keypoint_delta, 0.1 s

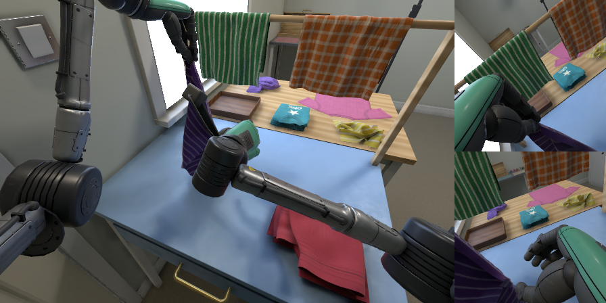R -7 283 393, -38 60 71, 85 -9 53, 32, tips 15 23 124, 21 71 125, 4 70 125, -13 71 122, -27 73 109. L -81 128 488, 25 95 19, -53 30 -79, 0, tips 11 -41 125, 20 -48 125, 4 -51 126, -12 -47 122, -27 -49 109. Base. Head 6 32. Camera 1282, -1 64 76, 100 1 0

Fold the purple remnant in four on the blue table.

R481508498509489518523490511t500500500i500500500m500499499l500500500 L500500500t506481493i500509496m500507497r500499500l500499500 B500500500 E500500
